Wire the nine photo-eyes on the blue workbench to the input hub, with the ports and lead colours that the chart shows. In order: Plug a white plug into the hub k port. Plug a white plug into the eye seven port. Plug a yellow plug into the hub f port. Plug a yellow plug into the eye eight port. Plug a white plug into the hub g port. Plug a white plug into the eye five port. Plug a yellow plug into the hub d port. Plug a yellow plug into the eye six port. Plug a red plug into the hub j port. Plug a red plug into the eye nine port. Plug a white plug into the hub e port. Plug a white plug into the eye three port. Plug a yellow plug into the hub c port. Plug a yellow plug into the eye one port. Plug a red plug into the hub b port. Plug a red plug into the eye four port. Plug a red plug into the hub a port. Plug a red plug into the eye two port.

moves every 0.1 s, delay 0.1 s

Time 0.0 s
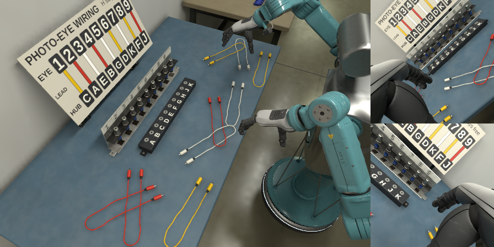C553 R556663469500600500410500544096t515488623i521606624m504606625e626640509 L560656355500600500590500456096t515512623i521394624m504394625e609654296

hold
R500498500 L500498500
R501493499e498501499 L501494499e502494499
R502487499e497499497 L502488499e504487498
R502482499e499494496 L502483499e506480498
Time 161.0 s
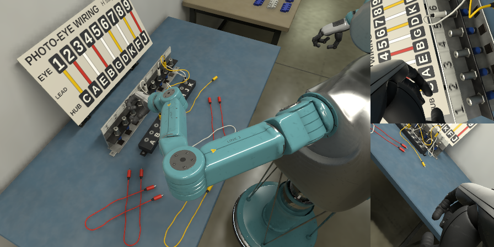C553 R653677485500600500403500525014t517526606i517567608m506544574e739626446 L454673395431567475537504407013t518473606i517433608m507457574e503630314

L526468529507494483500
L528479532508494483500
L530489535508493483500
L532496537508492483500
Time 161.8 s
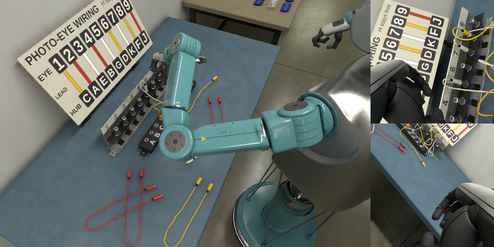C553 R653677485500600500403500525014t517526606i517567608m506544574e739626446 L482662425478597487556502417013t518473606i517433608m507457574e500646347

L533500537512492484500
L533500537513493485500
L534501536513493485500
L533503535513493485500
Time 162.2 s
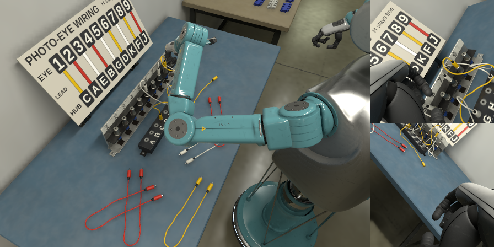C553 R653677485500600500403500525014t517526606i517567608m506544574e739626446 L498662442502600504566502425013t518473606i517433608m507457574e504652361

L531507533512493487500
L527519529510494489500
L524531524509496491500
L521539521508497493500
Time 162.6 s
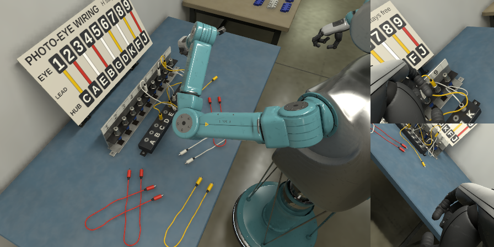C553 R653677485500600500403500525014t517526606i517567608m506544574e739626446 L511668456520596521573500431013t518473606i517433608m507457574e510661367

L519543520507497494500
L518545519507497495500e516524497
L518546519507496495500e517523497
L518546519507496495500
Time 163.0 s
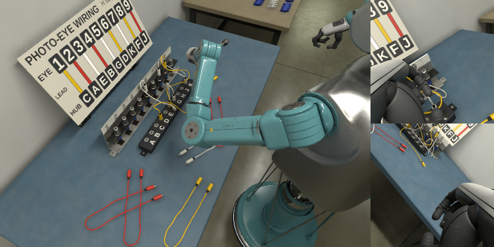C553 R653677485500600500403500525014t517526606i517567608m506544574e739626446 L520686465527591532576500435013t518473606i517433608m507457574e517672366

L519545519507497495500
L519544518507497495500
L517542517506497495500
L513533514505498496500
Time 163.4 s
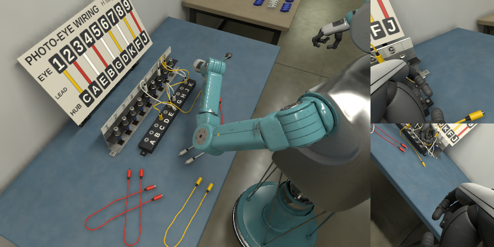C553 R653677485500600500403500525014t517526606i517567608m506544574e739626446 L528706474532585542579500439013t518473606i517433608m507457574e527682367

L509522510504498498500
L505511505
hold
hold
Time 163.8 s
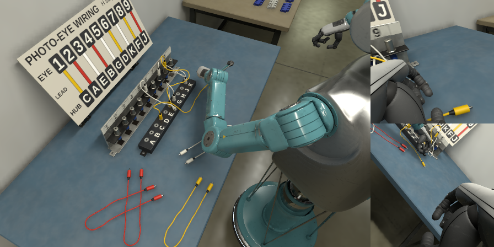C553 R653677485500600500403500525014t517526606i517567608m506544574e739626446 L532714478534582546580500441013t518473606i517433608m507457574e531684368

hold
L503505505500502500500
L507511511500505500500
L512516517500507500500
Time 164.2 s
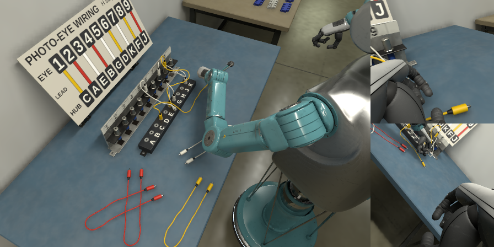C553 R653677485500600500403500525014t517526606i517567608m506544574e739626446 L533716480535582545578500438013t518473606i517433608m507457574e532684370

L514520519500508500500
L512520515500506500500
L508517510500503500500
L504512505
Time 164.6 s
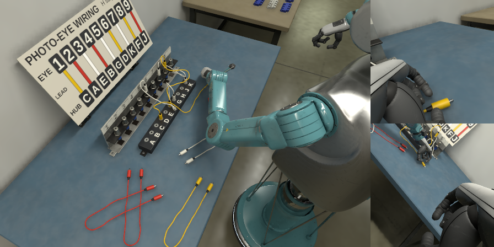C553 R653677485500600500403500525014t517526606i517567608m506544574e739626446 L538724486539582541573500431013t518473606i517433608m507457574e536683376

L501507502
L500503500
hold
hold
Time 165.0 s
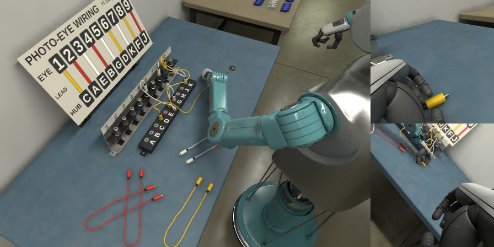C553 R653677485500600500403500525014t517526606i517567608m506544574e739626446 L539726487539582541572500431013t518473606i517433608m507457574e537684376

hold
Lt500495500i500505500
hold
Li501505500
Li501505500
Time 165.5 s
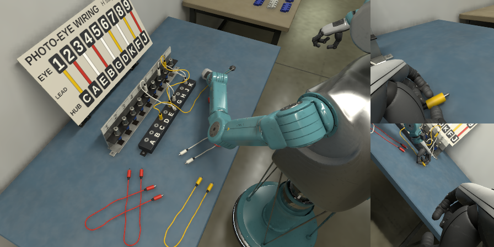C553 R653677485500600500403500525014t517526606i517567608m506544574e739626446 L539726487539582541573500431007t518469606i518437608m507457574e537684376

Lt500499500i501505500
Lt499498500i500505500
Lt500497500i499500500
Lt500497498i500503498m500500499
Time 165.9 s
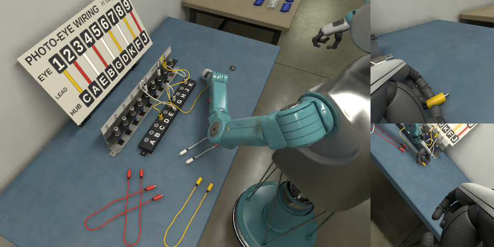C553 R653677485500600500403500525014t517526606i517567608m506544574e739626446 L539726487539582541573500431003t518467607i518441608m507457574e537684376

Lt501490494i502511493m500500497
Lt502483490i504518489
L500497500t502486493i503514492m500500497
L500492500t501491496i502510495m500500497
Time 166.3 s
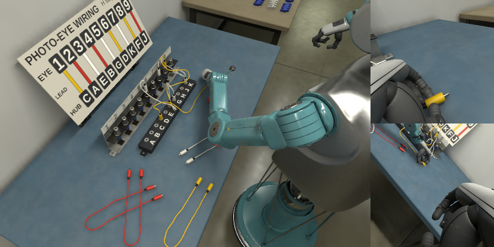C553 R653677485500600500403500525014t517526606i517567608m506544574e739626446 L539726486539582541573500431000t518465605i519443607m507457572e537684376

L499484500t501494497i502507496m500500497
L498476500498501502500m500500497e490492502
L496470499493502507500m500500497e487486509
L494465499487502512500t501493496i501509495m500500497e487479518
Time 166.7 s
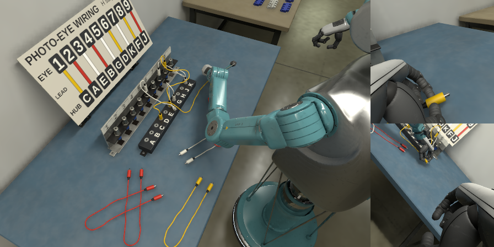C553 R653677485500600500403500525014t517526606i517567608m506544574e739626446 L537716486536586537572500430001t518465605i520442607m507457567e533680378

L492463497483503517500t501491495i501511493m500500497
L489462496481504520500t501489494i501513492
L489462496479504521500t501487493i501514491m500499498
L489462497479504522500t502485492i502516490
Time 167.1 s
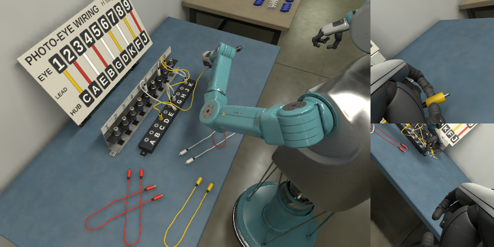C553 R653677485500600500403500525014t517526606i517567608m506544574e739626446 L532701483511599511568501427000t518465605i521443607m507456564e530668389

L489464496480504523500t503483490i502518488m500499499
L488466495480505523500m500499499
L484473493482508522500t503481489i504519488
L477484489485512521500t502482491i504518489
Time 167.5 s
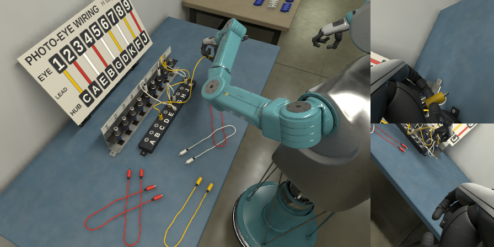C553 R653677485500600500403500525014t517526606i517567608m506544574e739626446 L525687480477596483561501421001t518465605i519443607m507455563e531655400

L472494485487515520500t501486494i503515492m500500499
L469499483489518520500t501490496i502511494m500499498e476495481
L468501482491519520500t501492497i502510495m500500499
L467502481493519520500
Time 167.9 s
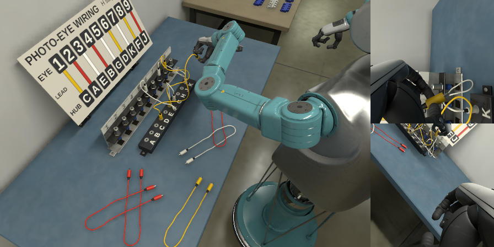C553 R653677485500600500403500525014t517526606i517567608m506544574e739626446 L511684473444580479538503408002t518465606i518443608m507454561e522652393

L467504480494519521500t501491496m500500501
L467503480496519522500
L466504479497519520500
L463505478499518516500e474494453
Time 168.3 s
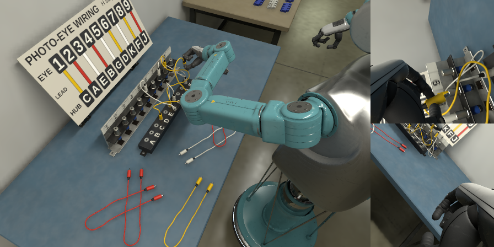C553 R653677485500600500403500525014t517526606i517567608m506544574e739626446 L495685465418557494509504401002t518466606i519443608m507454562e510653376

L461505478501517510500e476491451
L459505477501516504500t501490495i502511493e480489450
L460506481500513501500t502491496i502510494e486489459
L465505489501509500500t502489495i503512493e492491474
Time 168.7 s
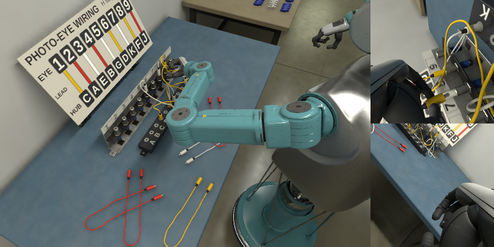C553 R653677485500600500403500525014t517526606i517567608m506544574e739626446 L478687456414548515486504401002t518466606i519443608m507454562e501648356

L470505497t501491496i502510494
L474504502500502500500
L479503504
L485502503
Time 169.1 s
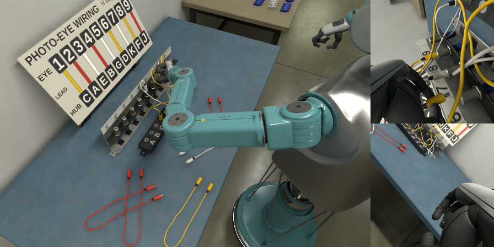C553 R653677485500600500403500525014t517526606i517567608m506544574e739626446 L466689456414548519481505402002t518466606i518443608m507454562e500647354

L492501502
L497500501
hold
L500500500
hold
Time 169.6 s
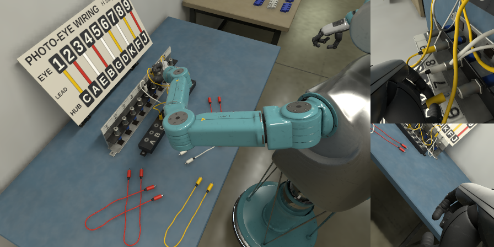C553 R653677485500600500403500525014t517526606i517567608m506544574e739626446 L464689457414548519481505402002t518466606i518443608m507454562e501647354

hold
hold
L501500500
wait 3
L500502500499500502500
L499504500498500505500
L499507501497500506500
L498507500497500506500
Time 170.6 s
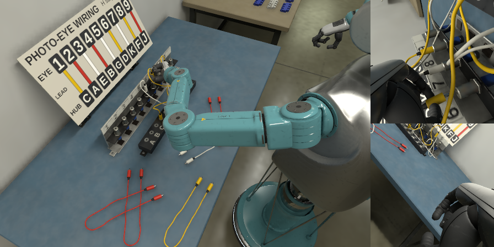C553 R653677485500600500403500525014t517526606i517567608m506544574e739626446 L464690457412545518481502402002t518466606i518443608m507454562e501648355

L499507500
L500507500499500501500
L500505500
L500505499
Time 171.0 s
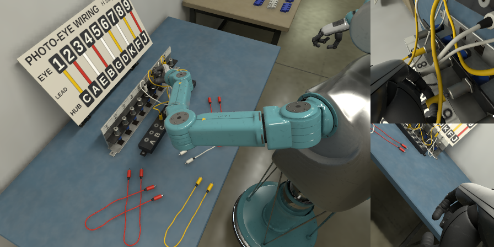C553 R653677485500600500403500525014t517526606i517567608m506544574e739626446 L464693457410541517481499402002t518466606i518443608m507454562e502650356

Lt501489495i502512494
Lt502487493i503513492
Lt502485492i503515491
Lt503483491i504517489
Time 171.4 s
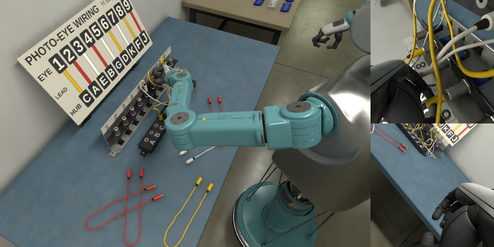C553 R653677485500600500403500525014t517526606i517567608m506544574e739626446 L464693457410541517481499402001t517465605i518443608m507454562e502650356

L499503499t503480489i504520487
L499505499t503480488i505520486
L499506498
L499508497
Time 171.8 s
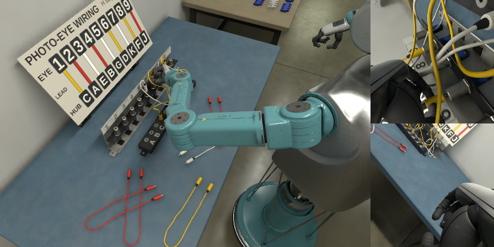C553 R653677485500600500403500525014t517526606i517567608m506544574e739626446 L464693457410541517481499402001t517465605i518443608m507454562e502650356

L499509497
L499510497
L498512497
L498513497
